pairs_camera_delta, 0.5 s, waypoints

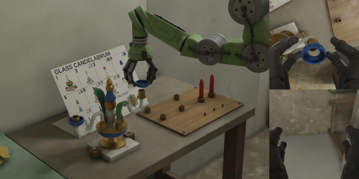R 624 -192 2176, 3 92 40, -77 28 -58, 126, tips 18 -74 147, 18 74 147, -18 74 147, -18 -74 147. L 24 -36 1777, 2 92 38, 93 -16 34, 65, tips 19 41 147, 18 -40 147, -18 -33 148, -18 33 147. Base. Camera 1692, -3 -92 -40

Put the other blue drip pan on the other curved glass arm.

R: position x=+0 y=+0 z=+0 index index_x=+0 index_y=+0 index_z=+0 middle middle_x=+0 middle_y=+0 middle_z=+0 | L: position x=-5 y=+10 z=+2 rotation rx=-0.1 ry=-0.5 rz=+0.3 grip=-1 thumb thumb_x=+0 thumb_y=+0 thumb_z=+0 index index_x=+0 index_y=+0 index_z=+0 middle middle_x=+0 middle_y=+13 middle_z=-2 ring ring_x=+0 ring_y=-15 ring_z=-3 | base forward=+0 left=+0 turn_left=+0.0
